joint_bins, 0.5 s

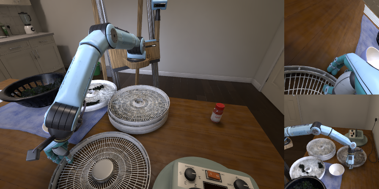R joints 48 68 8 54 142 -64 -71, 717 -654 19, 13 13 -98, -70 -69 -18, 33, tips 15 23 124, 24 71 125, 6 71 125, -10 40 66, -22 39 59. Torso joints 584. Camera 1125 -535 500, -73 42 -54, 51 86 -2

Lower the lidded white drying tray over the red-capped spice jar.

128 129 128 128 128 128 129 47 128 135 128 129 121 128 128 121 127 128 128 128 128 128 128 128
